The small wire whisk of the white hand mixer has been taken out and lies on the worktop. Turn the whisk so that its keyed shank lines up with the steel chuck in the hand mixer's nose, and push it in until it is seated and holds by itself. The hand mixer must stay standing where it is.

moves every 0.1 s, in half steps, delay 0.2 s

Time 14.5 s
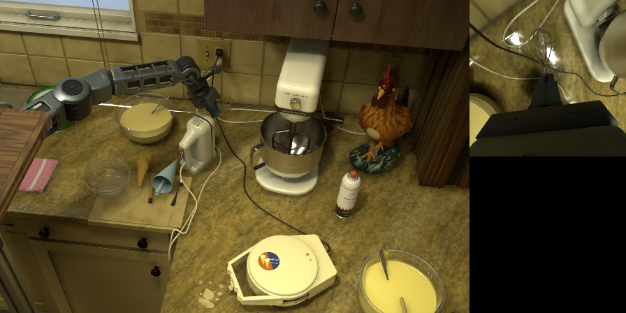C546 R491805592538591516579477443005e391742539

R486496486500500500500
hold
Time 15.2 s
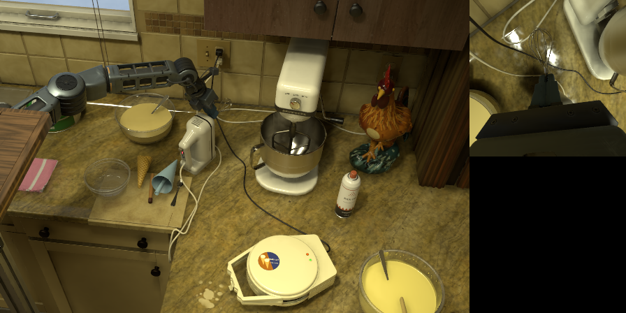C546 R489805590538591516579477443005e386741542

R509494507
R509494507
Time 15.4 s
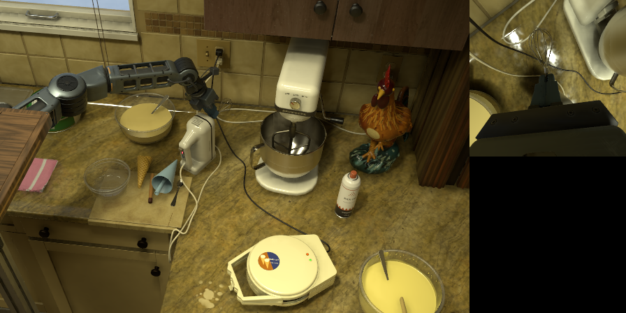C546 R490805591537591516579477443005e387741542

R506494503500500500500
R500496500
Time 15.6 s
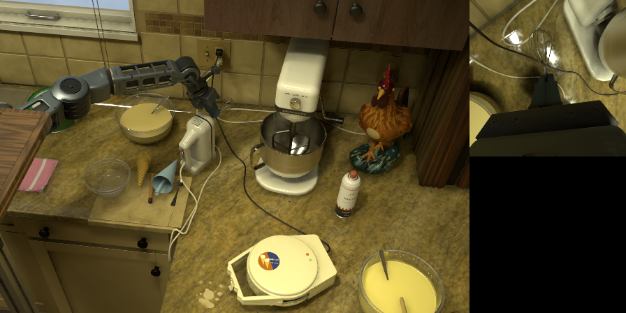C546 R491804592537591515579477443005e389742540

hold
hold
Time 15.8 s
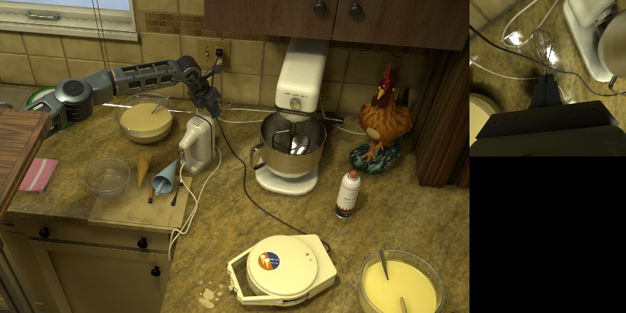C546 R492804592537592515579477443005e392743538

hold
R491496489
R484496480
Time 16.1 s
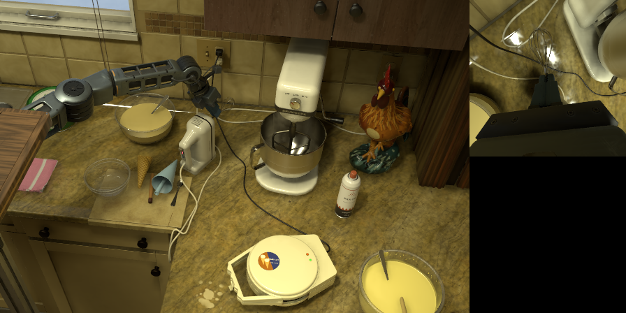C546 R492804592537592515579477443005e392743538

R486494484
R493494491
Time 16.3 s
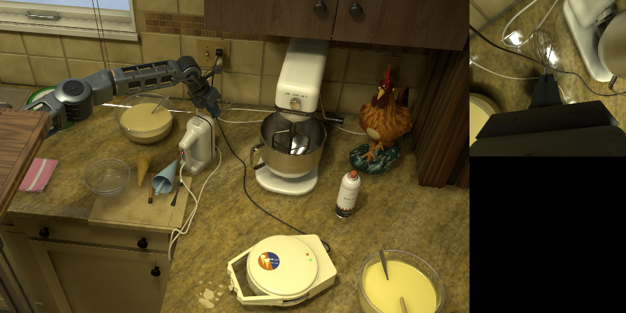C546 R491805591537592515579477443005e390742539

hold
hold
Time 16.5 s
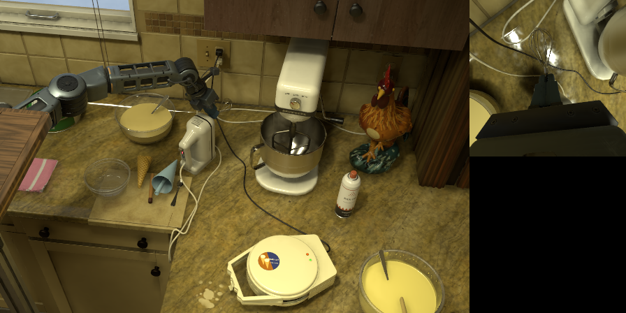C546 R490804590537591516579477443005e387741542

R501498496
R500498498
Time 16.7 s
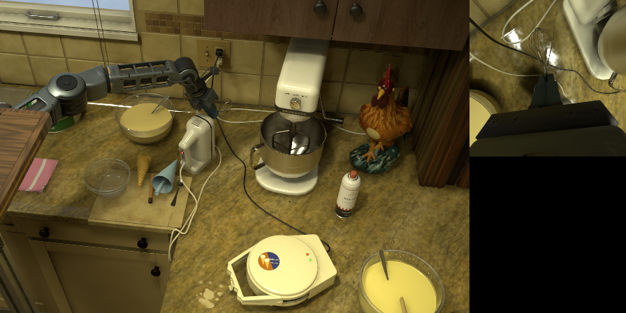C546 R490804590537591515579477443005e387741542

hold
hold
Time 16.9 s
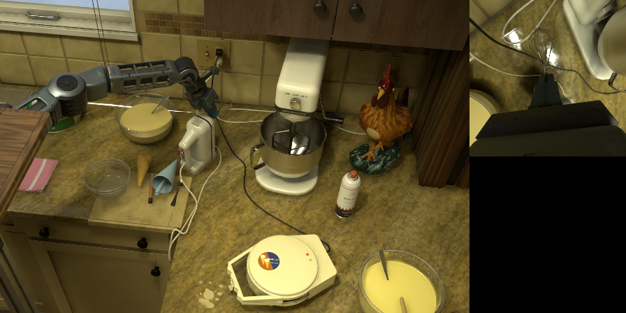C546 R490804590537592515579477443005e387741542

R500498498
R502498500
hold
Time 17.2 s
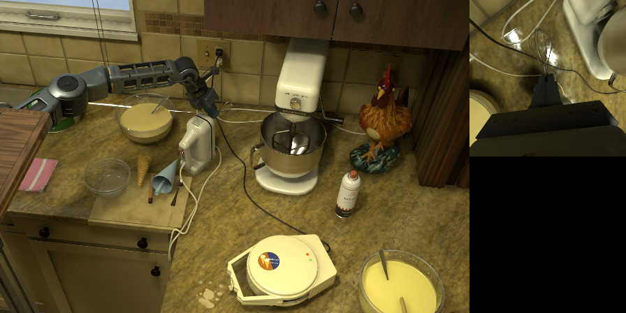C546 R490804590537592515579477443005e387741541

hold
hold
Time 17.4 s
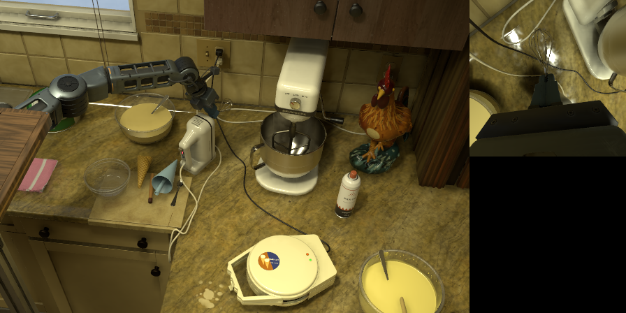C546 R490804590537592515579477443005e388741541

R498496498500500500500
hold
hold
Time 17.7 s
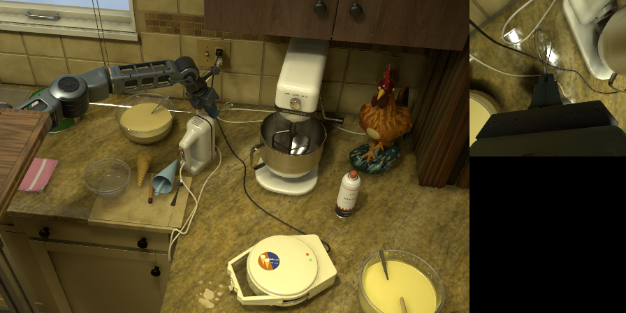C546 R490804590537592515579477443005e388742541

hold
R498496498
